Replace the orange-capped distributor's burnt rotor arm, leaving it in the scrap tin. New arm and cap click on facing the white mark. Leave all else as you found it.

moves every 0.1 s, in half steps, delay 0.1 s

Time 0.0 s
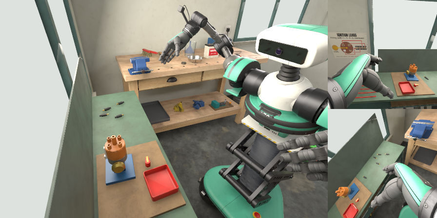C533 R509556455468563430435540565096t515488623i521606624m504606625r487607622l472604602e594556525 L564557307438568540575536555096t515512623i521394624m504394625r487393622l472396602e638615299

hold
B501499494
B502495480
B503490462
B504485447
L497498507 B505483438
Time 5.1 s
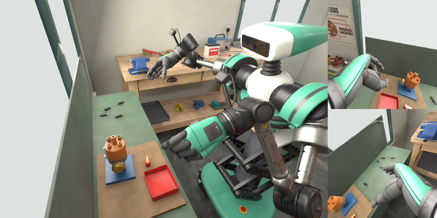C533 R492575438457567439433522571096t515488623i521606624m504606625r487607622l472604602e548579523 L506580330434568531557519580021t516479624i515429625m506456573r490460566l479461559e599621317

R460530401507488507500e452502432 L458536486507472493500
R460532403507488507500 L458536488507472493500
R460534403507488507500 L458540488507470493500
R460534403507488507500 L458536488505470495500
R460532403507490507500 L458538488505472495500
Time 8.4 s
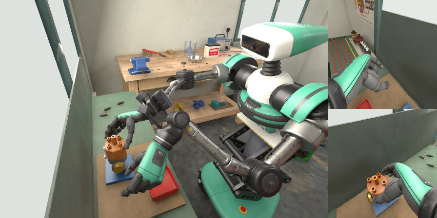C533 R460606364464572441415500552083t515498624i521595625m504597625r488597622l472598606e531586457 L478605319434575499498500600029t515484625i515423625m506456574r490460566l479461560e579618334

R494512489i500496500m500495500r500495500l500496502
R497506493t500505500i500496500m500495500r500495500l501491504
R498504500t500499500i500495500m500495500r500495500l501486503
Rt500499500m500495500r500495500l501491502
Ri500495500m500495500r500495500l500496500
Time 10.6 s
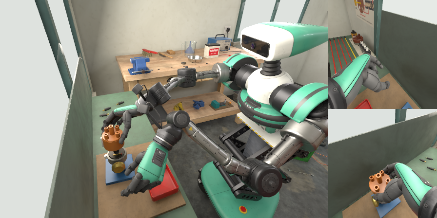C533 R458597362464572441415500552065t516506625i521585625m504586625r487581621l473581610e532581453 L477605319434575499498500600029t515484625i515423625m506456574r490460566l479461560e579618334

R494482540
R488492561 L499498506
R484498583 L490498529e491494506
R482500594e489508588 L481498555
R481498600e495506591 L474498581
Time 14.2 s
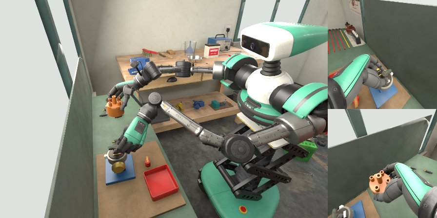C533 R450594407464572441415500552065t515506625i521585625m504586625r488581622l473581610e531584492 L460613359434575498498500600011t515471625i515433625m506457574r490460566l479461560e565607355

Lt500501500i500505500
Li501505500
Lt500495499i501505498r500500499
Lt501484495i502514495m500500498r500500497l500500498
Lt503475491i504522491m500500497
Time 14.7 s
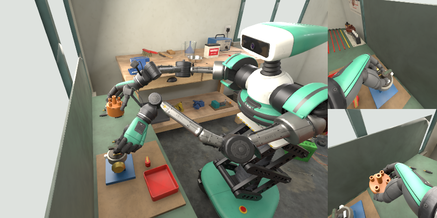C533 R450594407464572441415500552065t515506625i521585625m504586625r488581622l473581610e531584492 L460613359434575498498500600009t515472624i516438625m506456574r490460566l479461560e565607355

Lt502474490i504524490m500500497r500500497l501500497
Li504525489m500500497r500500497
L500494500500500500500t502475491m500500497r500500497l501499498
Lm500500497r500500497l501500498
Lt504475491m500500497r500500497l500500498
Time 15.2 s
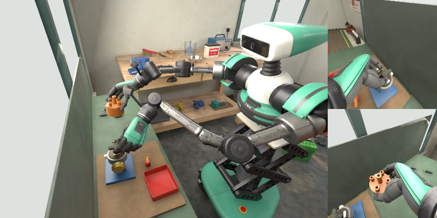C533 R449594407464572441415500552065t515506625i521585625m504586625r488581622l473581610e531584492 L460613359434575498497500600007t514470624i515439625m506456569r490460561l479460556e565607355

hold
Lt505474490m500500497r500499497l500500498
hold
L504494503m500500497l500499498
L504490503
L502482500i505524490m500499498r499499499l500499499
L502470500
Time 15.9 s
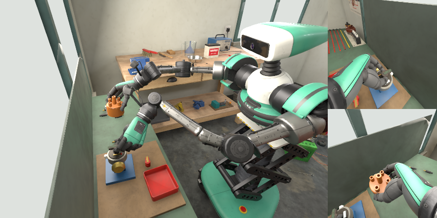C533 R449594407464572441415500552065t515506625i521585625m504586625r488581622l473581610e531584492 L460613359434575498497500600007t514470624i515439625m507456564r490459557l478459552e565607355

L504458501
L504464503r500498499l500499499
L509474498500506498500
L523486488499514496500
L541496479499524496500
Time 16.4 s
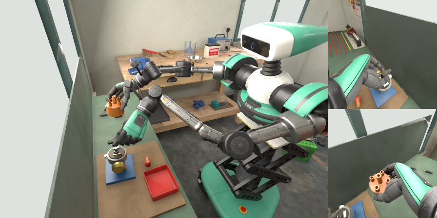C533 R450594407464572441415500552065t515506625i521585625m504586625r488581622l473581610e531584492 L460605360434575499499500600007t516469624i515439625m507455563r490457556l478458551e564604355

L552500475497530495500e538542430
L556506474497534495500e544536421
L556514474495536493500e550532422
L556526474496536491500e556536429
L558534474498536491500e563536437
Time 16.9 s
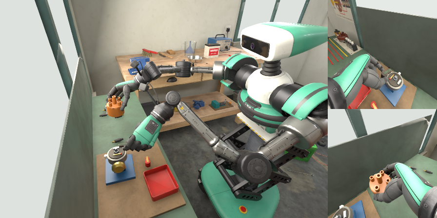C533 R450594407464572441415500552065t515506625i521585625m504586625r488581622l473581610e531584492 L473607354439578513524502597007t516469624i515439625m507455563r490457556l478458551e574613338

L558542474497536493500e569536440
L555544476497536493500e570532442
L555546476497536493500e571526446
Rt503548488i498472496r501493499 L554544474497536493500
L554540476497534493500
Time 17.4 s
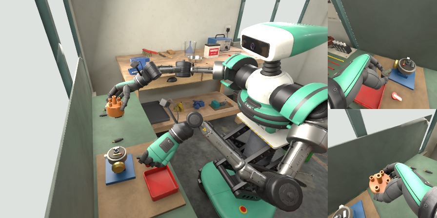C533 R450594407464572441415500552065t515506625i521585625m504586625r488581622l473581610e531584492 L487617349451582529553502585007t516469624i515439625m507455563r490457556l478458551e591621323

L549540477497532493500
L542534482497528493500
L534528484499522494500
L524516490499514496500t502475491
hold
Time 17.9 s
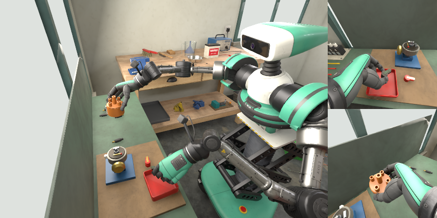C533 R450594407464572441415500552065t516506625i520585625m504586625r488580622l473581610e531584492 L499626344464585538573501568007t516469624i516439625m507455563r490457556l478458551e607623314

L504502499500502500500
L500500500
hold
hold
hold
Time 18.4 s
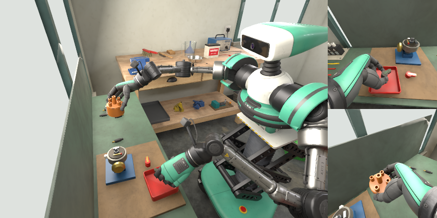C533 R450594407464572441415500552065t516506625i520585625m504586625r488580622l473581610e531584492 L501628343466586539575500566007t516469624i516439625m507455563r490457556l478458551e609623313

L500512498
L498524498
L501536496
L500538498
L500534498
L500524500
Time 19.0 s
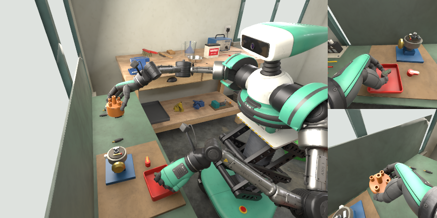C533 R450594407464572441415500552065t516506625i520585625m504586625r488580622l473581610e531584492 L501634343466586539575500566007t516469624i516439625m507455563r490457556l478458551e611625314

L500516500
L500508500
L502504500
Rt501548487
hold
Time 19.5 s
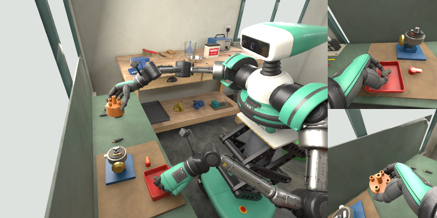C533 R450594407464572441415500552065t516506625i520585625m504586625r488580622l473581610e531584492 L501638343466586539575500566007t516469624i516439625m507455563r490457556l478458551e612626314

L500498500
hold
Lt501475490
Lt500481494i503519493
Lt500494498i501507498
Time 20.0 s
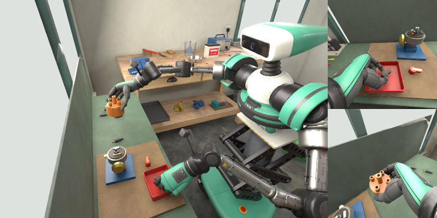C533 R450594407464572441415500552065t515506624i520585625m504586625r488581622l473581610e531584492 L501638343466586539575500566007t516469624i516439625m507455563r490457556l478458551e612626314

L500496500t501501500i500499500
Lt501501500i500499500
L502494500t501501500i500499500
L502490500t500502500i500498500
L502480500t500505500i500495500m500500502r500501501l500501501
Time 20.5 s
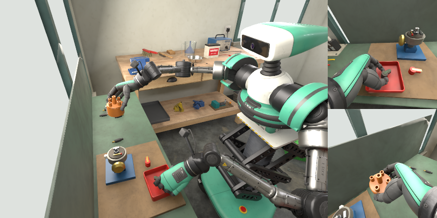C533 R450594407464572441415500552065t515506624i520585625m504586625r488581622l473581610e531584492 L501638343466586539575500566011t516471624i515436626m507455563r490457556l478458551e612626314

L500464500t500511500i500489500r500501502l500500503
L500452502500502500500t499511500i500489500m500502507r500502506l500501503e483482491
L493464507502510500500m500502508r500501504l501502506
L487486514504520501500m500501507r500502506l501501503
L480502521508530502500m500499505r500501505l500500503
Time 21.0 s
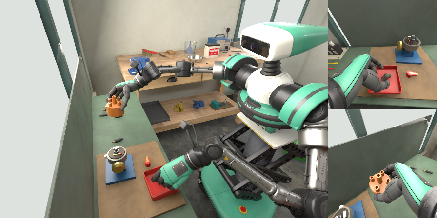C533 R450594407464572441415500552065t515506624i520585625m504586625r488581622l473581610e531584492 L500630343467585540577500564027t515483624i515424626m507457569r490459561l478460555e609623313

L477502524507534503500r500501503l500500502
L475502524509536504500r500500502
L475502526509536504500
L475504526509536504500
L474502528507536503500l501501501
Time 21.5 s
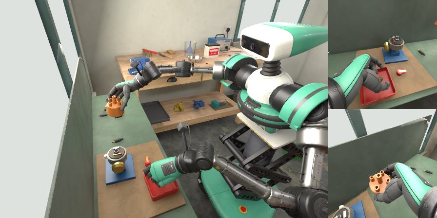C533 R450594407464572441415500552065t515506624i520585625m504586625r488581622l473581610e531584492 L495630350479582554592498539029t515484624i515423626m507456574r490460566l478460558e605623314

L475502526507536503500
L475502526507536503500
L477504524507534503500
L477502522507530503500
L482500519506524503500
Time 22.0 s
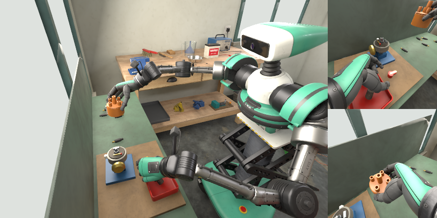C533 R450594407464572441415500552065t515506624i520585625m504586625r488581622l473581610e531584492 L489631357496577564600498508030t515484624i515423626m507456574r490460566l479461559e595621320

L487500514504518503500
L495500507502510500500
L497500504502506500500
hold
hold
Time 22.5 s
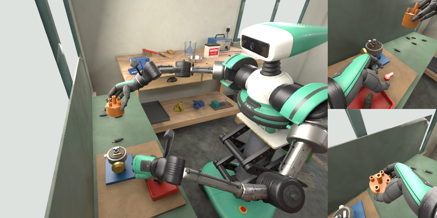C533 R450594407464572441415500552065t515506624i520585625m504586625r488581622l473581610e531584492 L486632360505575566600500493030t515484624i515423626m507456574r490460566l479461559e589620323

hold
L501512506t500495500i500505500
L501524515500502500500
L503534519500504500500i500505500
L501534516t500496500i500505500
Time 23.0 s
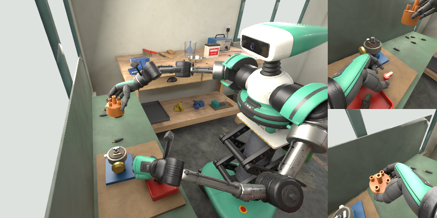C533 R450594407464572441415500552065t515506624i520585625m504586625r488581622l473581610e531584492 L486635362505574567600500492023t515480624i515428626m507456574r490460566l479461559e589621324

L502528513i500505500
L502520509t500497500i500505500
L502520509t500497500i500505500
Lt500496500i500505500
L503518507i500506500
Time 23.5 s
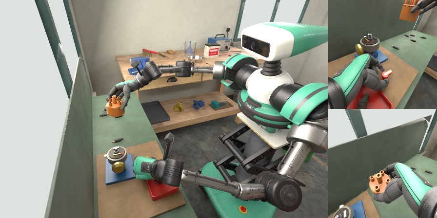C533 R450594407464572441415500552065t515506624i520585625m504586625r488581622l473581610e531584492 L486638363504576565600502491015t515476624i516435626m507456574r490460565l479461558e589622326

Rt501548488i500472495r500494499 Lt499496500i500506500
Lt500496500i501506500
Lt500499500i500503499
Lt500494498i501508497m500500499
Lt501487497i502514495m500500497r500499498l500499499
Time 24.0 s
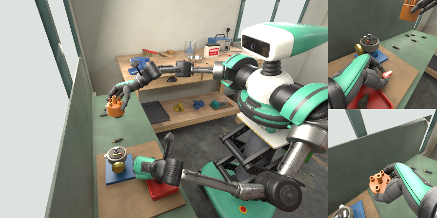C533 R450594407464572441415500552065t514506624i521585625m504586625r487581622l473581610e531584492 L486638363504576565600502492010t515473624i516440626m507456574r490460565l479461558e589622326

Lt502481494i503518493r500500497l500499498
L503510507m500500497r500500497l500499498
L503498505t501481494m500500497r500500497l500500498
L502486502505494497500i503518493m500500497r500500497l500500498
L496476499504484499500m500500497
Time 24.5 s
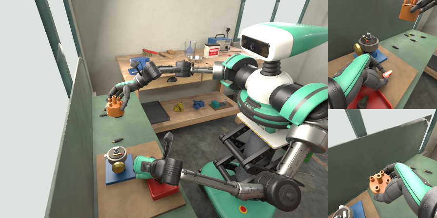C533 R450594407464572441415500552065t514506624i521585625m504586625r487581622l473581610e531584492 L486638364506575566600500491008t515472624i516442625m507456570r490460561l479460554e589622326

L492468498502472500500t501487497i502512496m500500497r500500497l500499498
L490464498502466500500t501492499i501508498m500500497
L488462500502462500500m500500497r499499498l500499498
L486460497502462500500m500500497l500499499e508494489
L488462498502462500500
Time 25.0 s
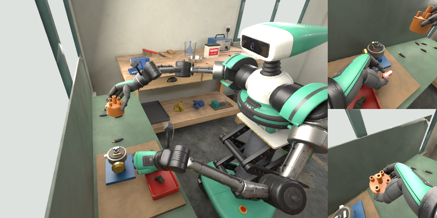C533 R450594407464572441415500552065t514506624i521585625m504586625r487581622l473581610e531584492 L483630364488574566598500518009t515472625i516441626m507456565r490459557l479459551e592623324

Rt503548488 L488458500500460500500m500499498r500499499
L487462502500460500500
L485460501502462500500t502490497i502509497r500498499
L486462499502462500500t502491497
L486462499500460500500i501508497
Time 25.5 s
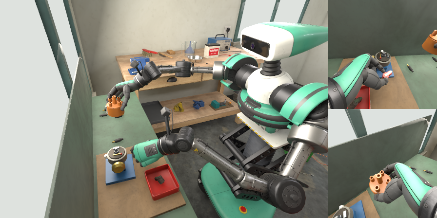C533 R450594407464572441415500552065t514506624i521585625m504586625r487581622l473581610e531584492 L478620363467574559587500550009t515472624i516442626m507455563r490458556l478458551e591622324

L485462501500460500500t501490498i501509497
L485464501500462500500t501488497i501511496
L485470501502462500500t501486497i502513496
L484476501502460500500t501484496i502514495
Rt504548488m500484497 L480482500500460500500t501483495i503516494e466482530
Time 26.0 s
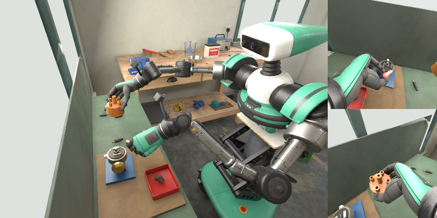C533 R450594407464572441415500552065t514506624i521585625m504586625r487581622l473581610e531584492 L474612362448573545565499576009t516472624i516442626m507455563r490457556l478458551e584620330

L477488502500460500500t501482494i503518492
L478492500500460498500t502485495i503516494
L477498502500462498500t501486496i502513495
L475498501500462500500t502484496i503515495
L475500501500460500500t501486496i502513495
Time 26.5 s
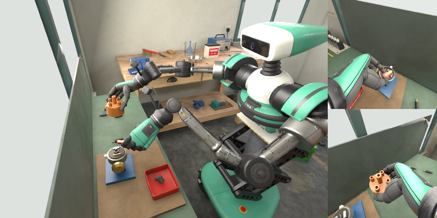C533 R450594407464572441415500552065t515506624i521585625m504586625r487580621l473581610e531584492 L467609361437574525535499594009t515472624i516442625m507455563r490457556l478458551e575615339

L475500501500462500500t501488497i502511496
L475498501500464500500t501486496i502514495
L480498500502470500500t501488497i502512496
L486500499500476500500t501491498i501508498
L490502498500484500500t499497500
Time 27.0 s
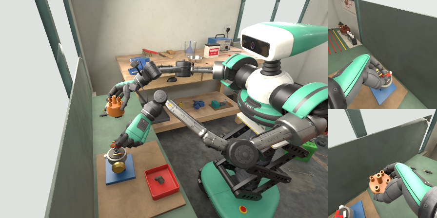C533 R450594407464572441415500552065t515506624i521585625m504586625r487580621l473581610e531584492 L461609361432573505506498600000t516467623i517450623m507455563r490457556l478458551e567609351

L494504497498490500500t499498500m500501502r500500501l500501501
Lm500501503r500501502l500501502
Lm500501504r500501503l501501502
L499504496l501501502
Lm499500502r500501502l501501502
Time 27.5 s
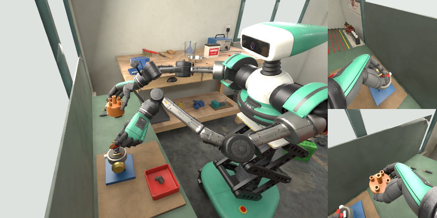C533 R450594407464572441415500552065t515506624i521585625m504586625r487580621l473581610e531584492 L461609361432573500499499600000t517468624i517450623m507456566r490458559l479459553e565606355

Lm499500502
Lr500500501l500500501
L500500500500500500500r500500501l500500501
hold
Lt499495499i500502500
